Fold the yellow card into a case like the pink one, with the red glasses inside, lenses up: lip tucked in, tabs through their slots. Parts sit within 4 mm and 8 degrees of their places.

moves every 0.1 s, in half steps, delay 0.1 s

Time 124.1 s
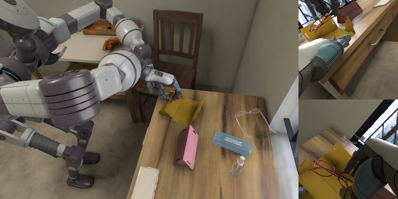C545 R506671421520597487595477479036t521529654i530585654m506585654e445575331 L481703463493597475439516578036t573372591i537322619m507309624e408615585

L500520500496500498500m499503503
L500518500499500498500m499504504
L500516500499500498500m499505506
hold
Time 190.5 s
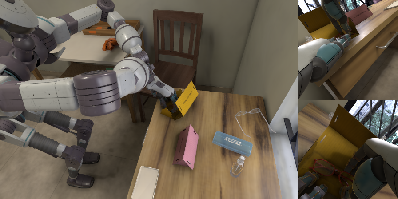C545 R505691421514597480582477447036t521530653i530586655m506587655e454588348 L486708458505594466434529570035t573372591i537322619m506311626e411619583

hold
R504500499
R507498500500498500500
R510498500500496500500
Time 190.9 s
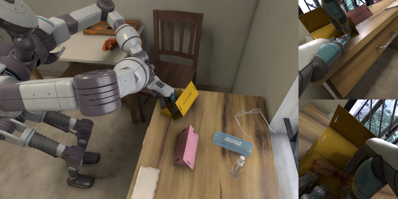C545 R505691421514597480582477447036t522530653i530586655m506587654e454588348 L486708458505594466434529570035t573372591i537322619m506310626e411619583

R508502501500496500500
R508504504500496500500
R508504504500496500500
R507504502
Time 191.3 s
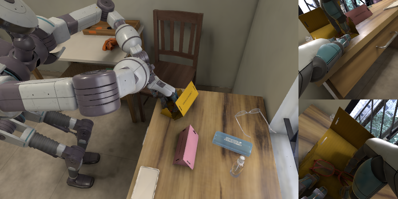C545 R507690421515597480583477449036t522530653i530586655m506587654e454588347 L486708458505594466434529570035t573372591i537322619m506311626e411619583

R503506500500498500500 Lm496518518
hold
hold
Lm495517517
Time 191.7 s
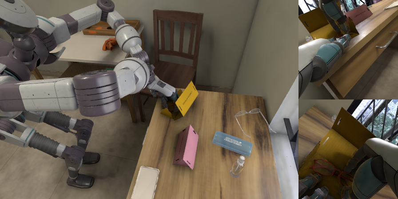C545 R507691422516597480584476451036t522530653i530586655m506587654e454588347 L486708458505594466434529570035t573372591i537322619m506310626e411619583

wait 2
Lm496519518
R504504499
hold
R503504498 Lm496518517
Lm496518516
